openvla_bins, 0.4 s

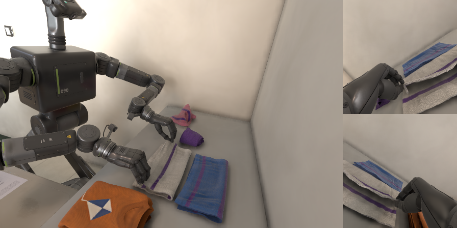R -90 206 631, 43 84 32, 87 -29 -40, 0, tips 14 38 126, 17 52 126, 4 51 126, -13 47 122, -28 49 110. L -7 119 850, 37 92 13, -87 29 40, 0, tips 14 -46 122, 21 -58 126, 4 -51 124, -13 -51 122, -27 -52 109. Base. Camera 1304, 9 -91 -40

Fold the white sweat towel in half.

127 128 128 128 128 128 0 128 128 128 128 128 128 128 128 128 128 128 128 128 128 128 127 128 129 128 128 128 0 128 128 128 128 128 128 128 128 128 128 128 128 128 128 128 128 128 128
